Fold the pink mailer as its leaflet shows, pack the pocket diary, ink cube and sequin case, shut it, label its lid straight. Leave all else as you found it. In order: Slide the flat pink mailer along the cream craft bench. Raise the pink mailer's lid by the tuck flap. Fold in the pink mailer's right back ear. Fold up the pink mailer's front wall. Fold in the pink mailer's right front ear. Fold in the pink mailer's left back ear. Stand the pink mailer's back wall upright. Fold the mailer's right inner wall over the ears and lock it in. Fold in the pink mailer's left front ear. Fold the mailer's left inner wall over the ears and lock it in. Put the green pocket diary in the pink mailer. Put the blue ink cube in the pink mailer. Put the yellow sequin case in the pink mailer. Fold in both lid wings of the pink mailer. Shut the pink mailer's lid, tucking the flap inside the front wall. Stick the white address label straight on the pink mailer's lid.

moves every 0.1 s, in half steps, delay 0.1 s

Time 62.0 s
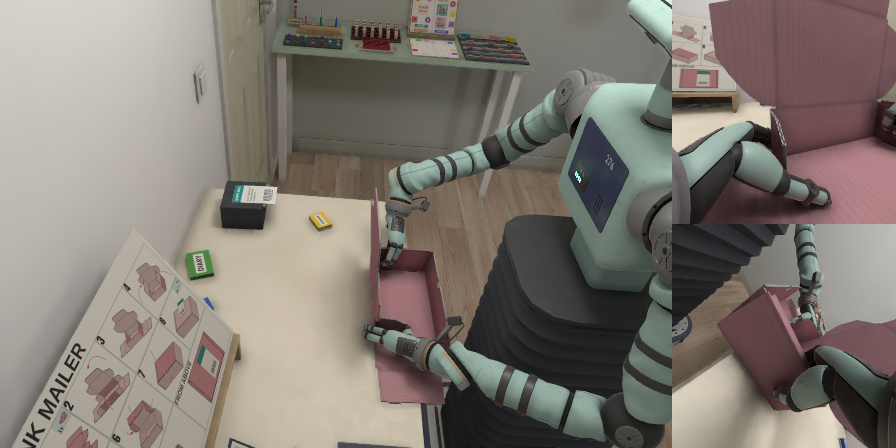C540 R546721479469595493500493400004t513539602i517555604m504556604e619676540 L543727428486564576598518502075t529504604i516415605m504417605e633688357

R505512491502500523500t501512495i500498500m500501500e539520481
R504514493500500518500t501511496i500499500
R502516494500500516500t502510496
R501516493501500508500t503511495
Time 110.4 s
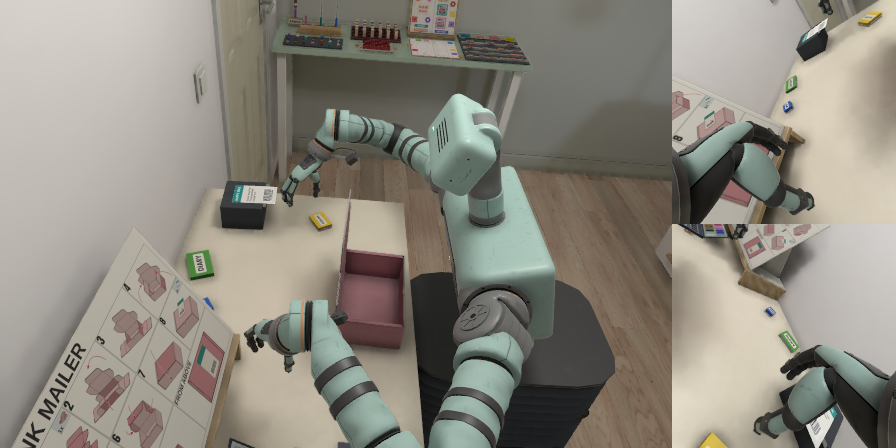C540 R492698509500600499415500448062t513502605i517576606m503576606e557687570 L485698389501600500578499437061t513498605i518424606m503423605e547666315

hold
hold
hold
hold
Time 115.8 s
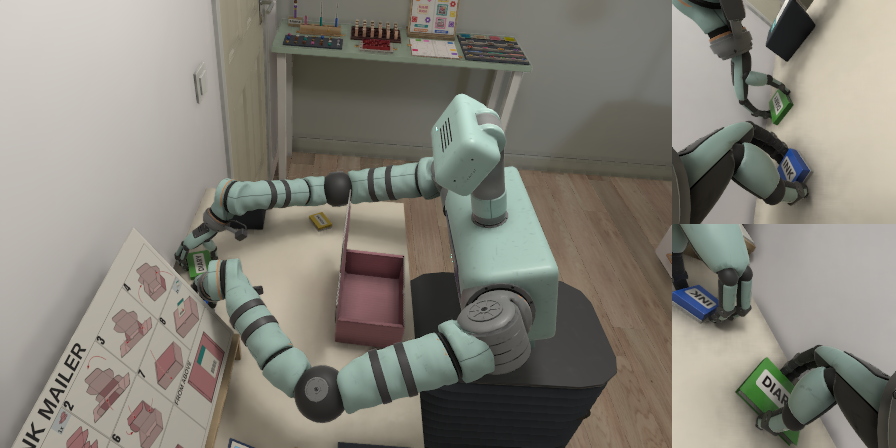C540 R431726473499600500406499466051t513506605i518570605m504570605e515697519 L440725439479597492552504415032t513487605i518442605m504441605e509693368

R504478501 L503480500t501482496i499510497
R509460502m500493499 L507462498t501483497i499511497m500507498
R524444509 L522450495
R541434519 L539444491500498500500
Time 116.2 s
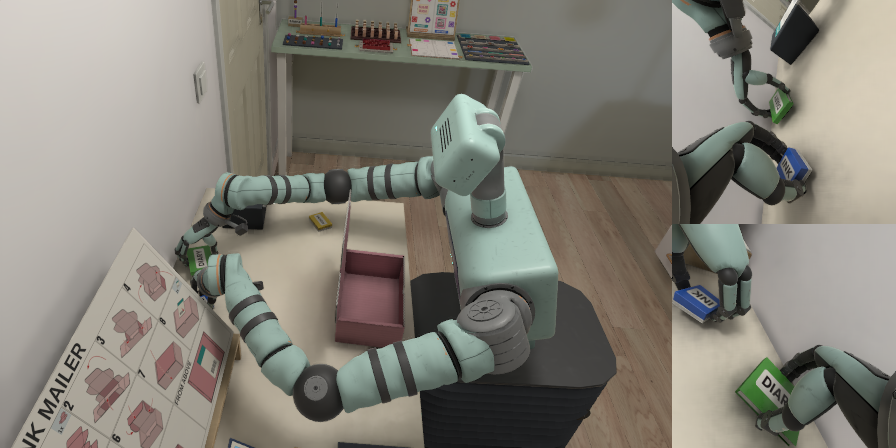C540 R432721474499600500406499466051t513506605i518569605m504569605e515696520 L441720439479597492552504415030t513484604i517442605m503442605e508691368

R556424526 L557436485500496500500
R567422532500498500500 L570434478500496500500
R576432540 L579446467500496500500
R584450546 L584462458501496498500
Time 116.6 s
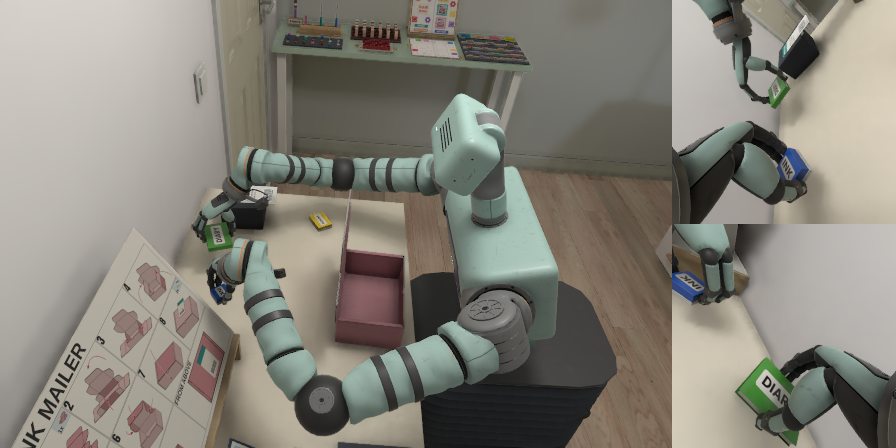C540 R447704481498600500406498465051t513506605i518569605m504569605e519692534 L456706434478597491554505416030t513485604i517442605m503442605e511685355

R590470552500498497500 L585470448500494497500
R594484555500496497500 L580474442
R596488557 L572478433500496497500
R596490557501496498500 L564482420500494497500
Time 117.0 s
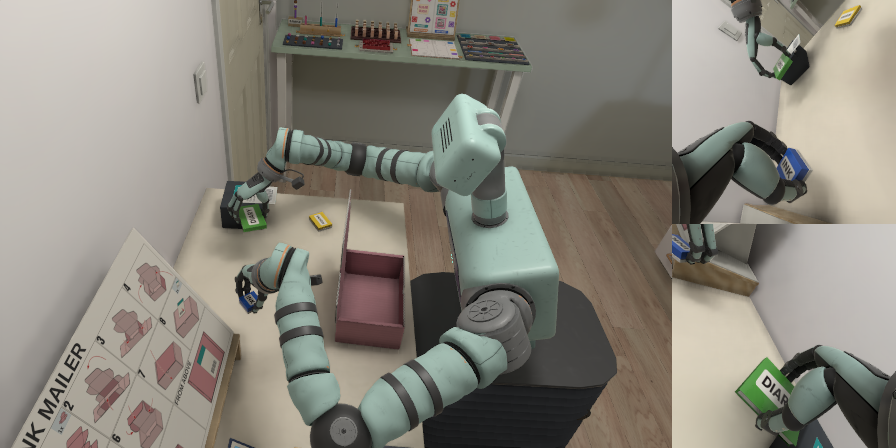C540 R467700493498600499407498464051t513506605i518569605m503569605e531691552 L473701421479597491557505418030t513485604i517442605m503442605e519680339

R597490555 L553486411
R597490555500498497500e581488565 L543488408500496497500
R594492555500498497500e589488559 L541488407498494499500
R593492554500496497500e594484553 L540488408
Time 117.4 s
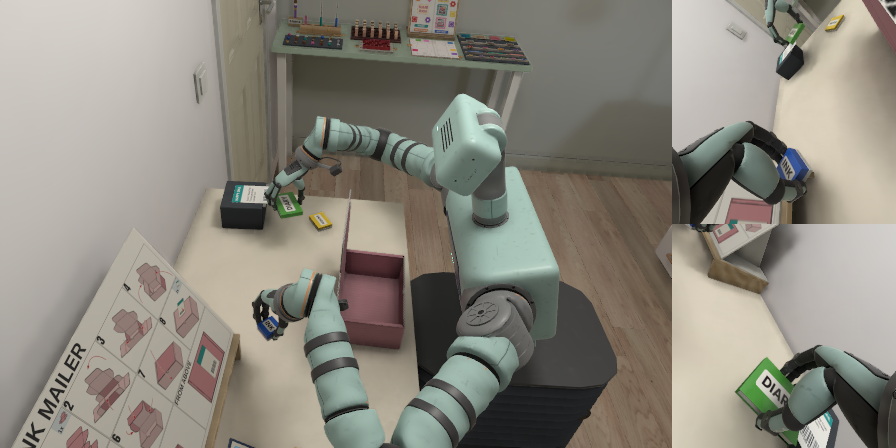C540 R485698503498600499408497462051t513506605i518569605m503569605e545689564 L482699404479597491560505420030t513485604i517442605m503442605e531675326

R582492548e588484542 L534488422498496499500
R563494537e568490528 L524490440
R535496521 L513494466
L503498487
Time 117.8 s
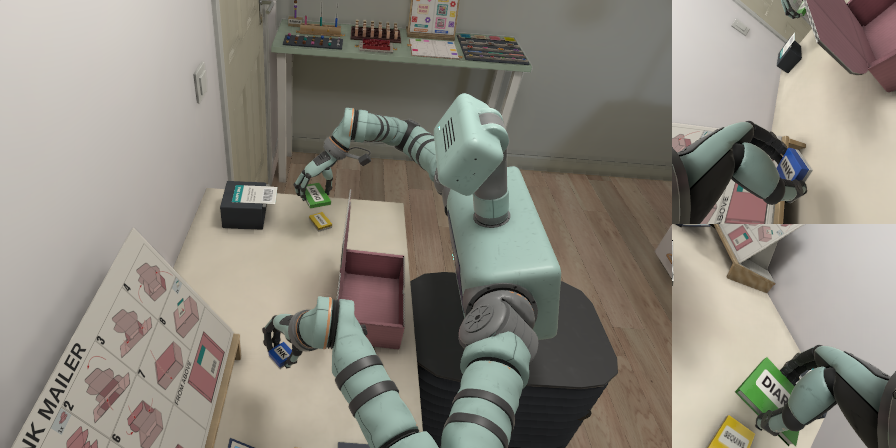C540 R500697512498600499408498460051t513506605i518569605m503569605e564686573 L489697389479597490562505421030t513485604i517442605m503442605e549666314

R502498501501500498500
hold
B499500500
B491500500
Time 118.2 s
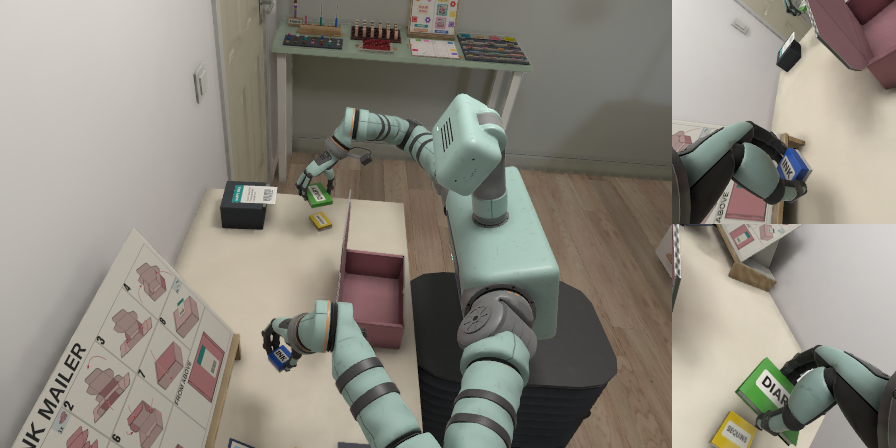C540 R500697513499600500408499460051t513506605i518569605m503569605e566685574 L488697389480597489562504422030t513485604i517442605m503442605e551665314

B476500500
B461500500
Rt500518498 B452500500
B449500500
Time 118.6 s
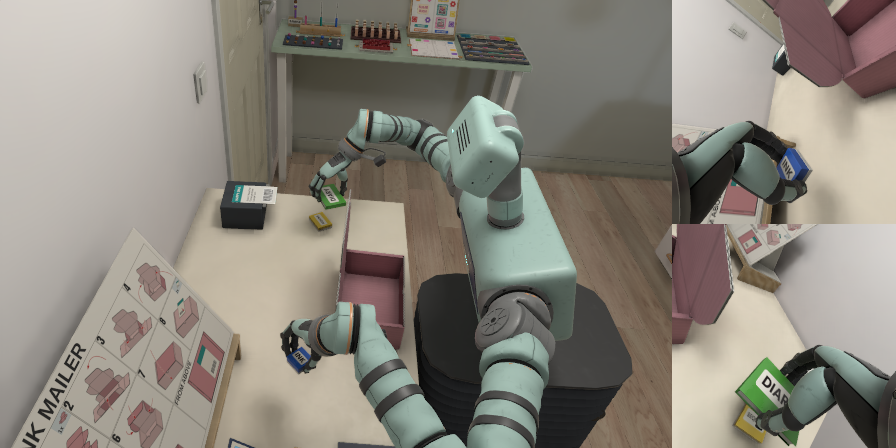C540 R512697512499600500408499460051t513506605i518569605m503569605e576685573 L500697388480597489562504422030t513485604i517442605m503442605e561664313

B454500500
B466500499
B482500499
hold
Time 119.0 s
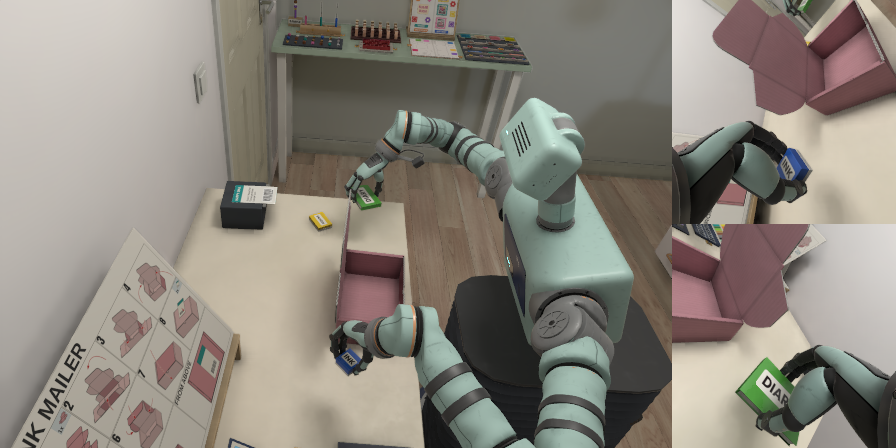C540 R532697512498600500408498460051t513506605i518569605m503570605e596686572 L520697388479597489562504421030t513485604i517442605m503442605e581665313

hold
hold
hold
hold
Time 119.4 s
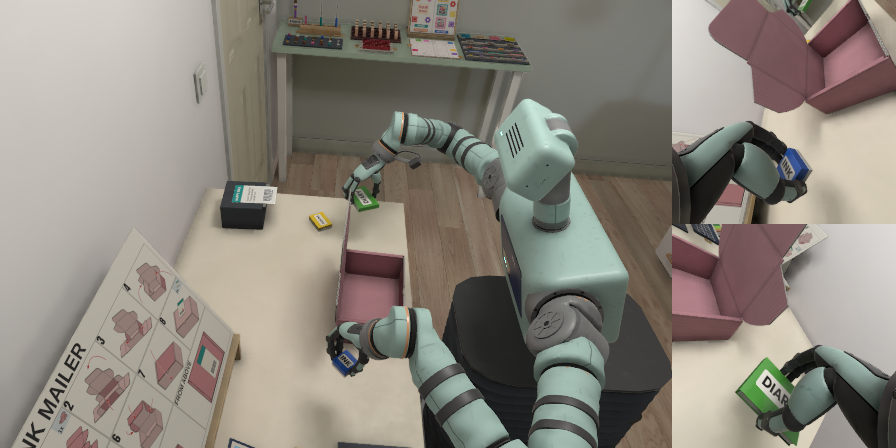C540 R530698512499600500408499460051t513506605i518569605m503570605e596685572 L518698388480597489562504421030t513485604i517442605m503442605e581665313

hold
hold
hold
hold
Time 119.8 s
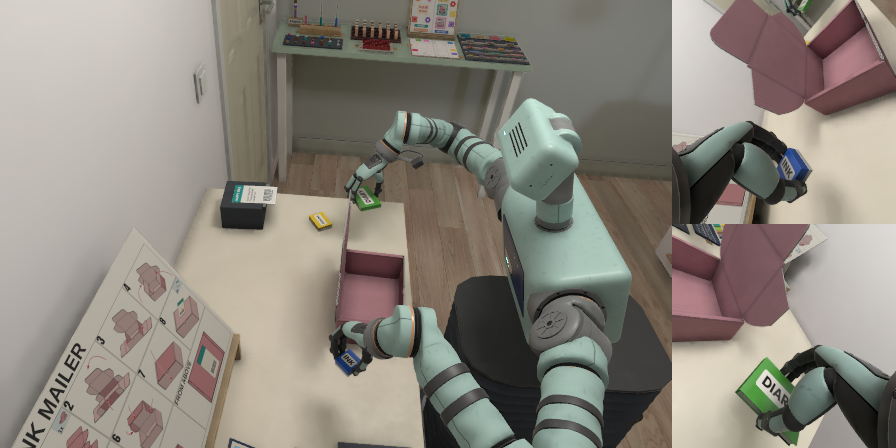C540 R531697512499600500408499460051t513506605i518569605m503570605e596685572 L519697388480597489562504421030t513485604i517442605m503442605e581665313

hold
L503498500
R503498500
Re501502496 Le499502502
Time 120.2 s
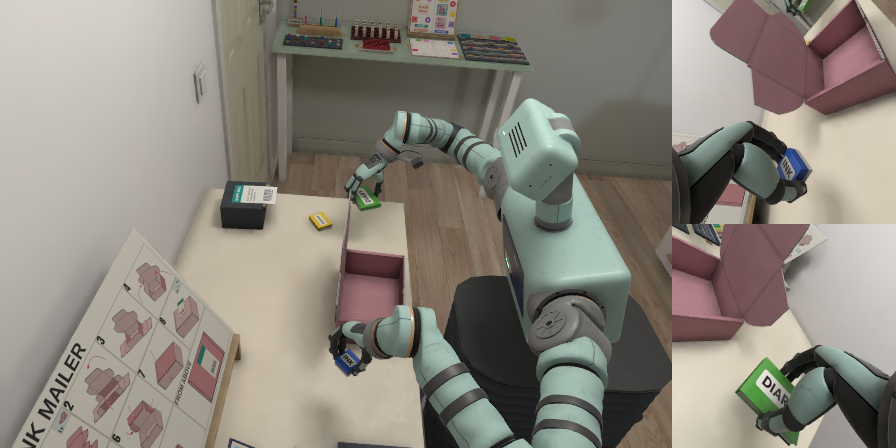C540 R531697512499600500408499460051t513506605i518569605m503570605e596685572 L519697388480597489562504421030t513485604i517442605m503442605e581665313

hold
R503498500e504500493 Le500498503
Re505504491 Le500498503
Re509500489 L503498500e502494504
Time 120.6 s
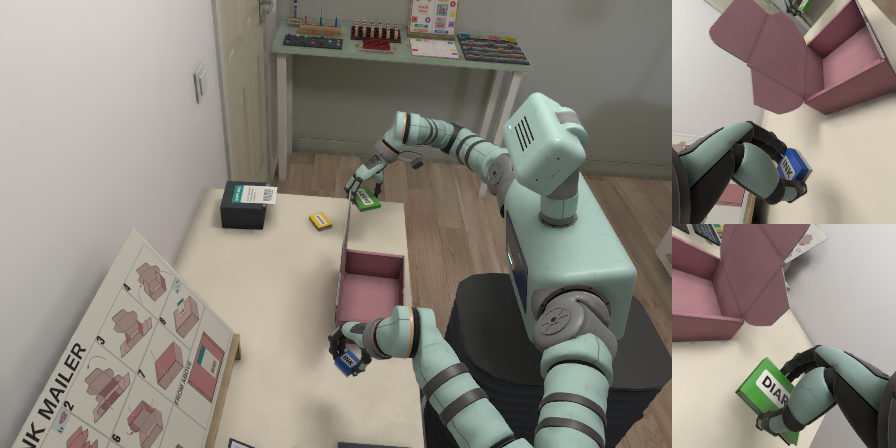C540 R531697512499600500408499460051t513506605i518569605m503570605e597685572 L518697388480597489562504421030t513485604i517442605m503442605e581664313

Re510502488 Le502498504
Re512500486 Le503494505
Re513498485 L501500498e503494505
Re514498483 Le505494507
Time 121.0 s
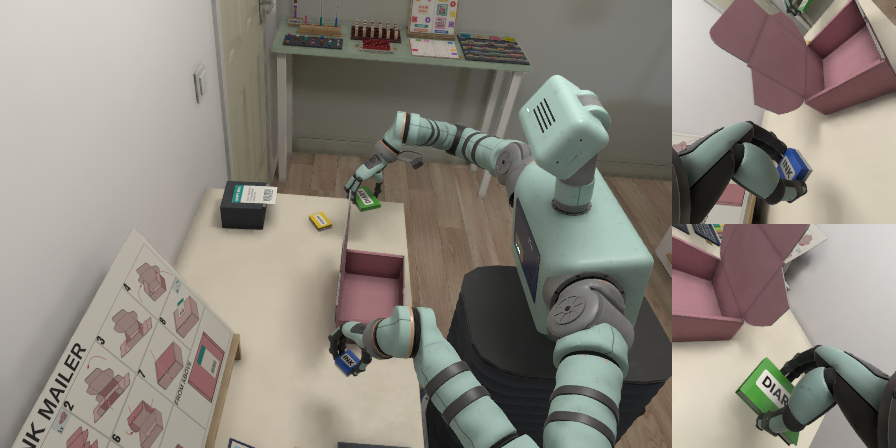C540 R531697512499600499408499460051t512506605i518569605m503570605e600685569 L519697388480597489562504421030t513485604i517442605m503442605e583662313

Re515496482 Le506492508
Re517494480 Le506490508
Re517494480 Le508490509
Re517492480 Le508492509
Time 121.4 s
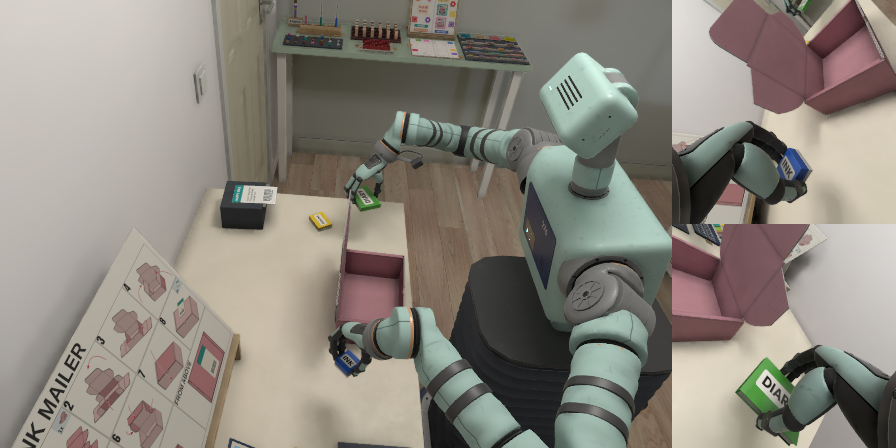C540 R531697512499600499408499460051t512506605i518569605m503570605e604683566 L519698388480597489562504421030t513485604i517442605m503442605e584659315

Re517490480 Le508490509
Re517488480 Le508488509
Re517488480 Le509488511
Re517486480 Le509488511
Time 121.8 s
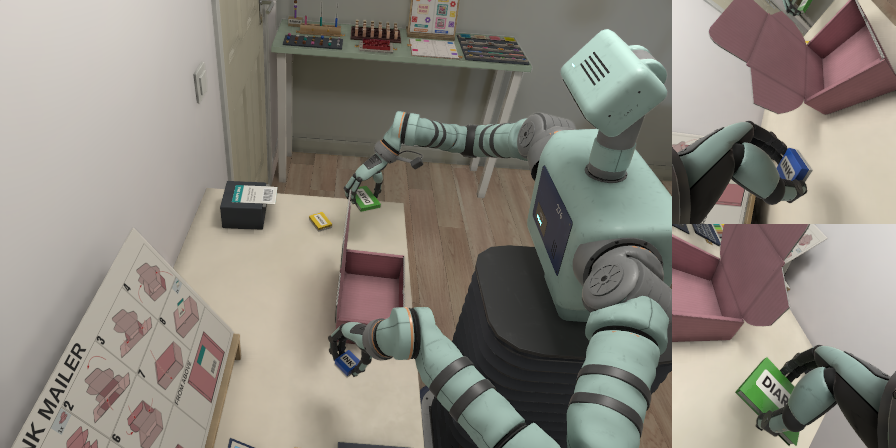C540 R531698512499600500408499460051t512506604i518569605m503570605e608681562 L519698388480597489562504421030t513485604i517442605m503442605e587657316

Re517484480 Le509488511
Re517482480 L503496500e509486511
R502496501e517482480 Le508484512
Re515480482 Le508486512
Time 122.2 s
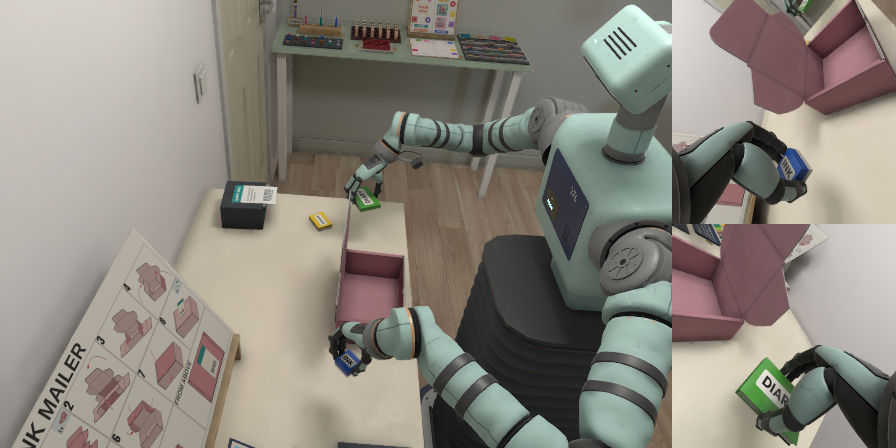C540 R531698512499600500408499460051t512506604i518569605m503570605e612678558 L519697388480597489562504421030t513485604i517442605m503442605e589653318

Re513480482 Le508486512
Re513480482 Le508484512
R501496498e513478482 Le508484512
Re511478483 Lt500483497i500510498e508484512
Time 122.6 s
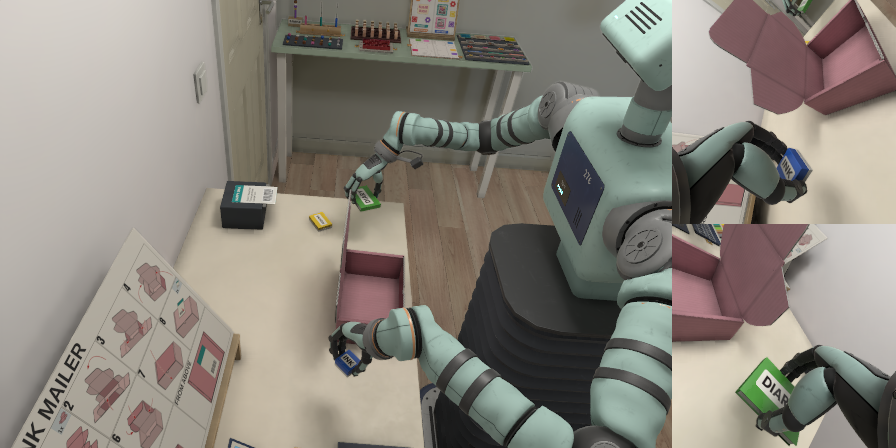C540 R531698512499600500408499460051t512506604i518569605m503570605e616673554 L519698388480597489562504421030t513485604i517442605m503442605e591650321

R503496500e509482486 L503496500e505488509
Re505488491 Le504490508
Re502490494 Le503492505
R500494500
